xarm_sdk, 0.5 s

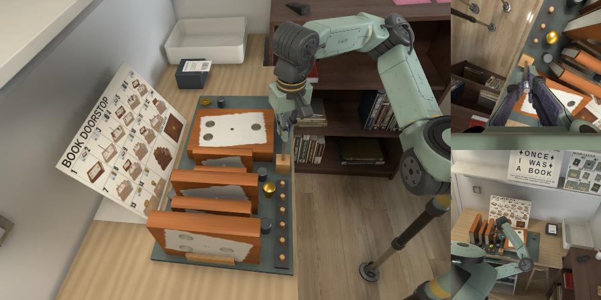R 570 25 1038, 0 0 -100, 69 72 0, 6. Base. Camera 424 522 1570, 37 -53 -76, -88 -47 -10
arm.set_servo_cartesian([569.7, 24.8, 1037.5, 180.0, 0.1, 136.2])
arm.set_gripper_position(46)
base.move(0.0, 0.0, 0.0)

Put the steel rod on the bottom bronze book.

arm.set_servo_cartesian([588.6, 20.2, 1096.6, 180.1, 0.0, 143.9])
arm.set_gripper_position(0)
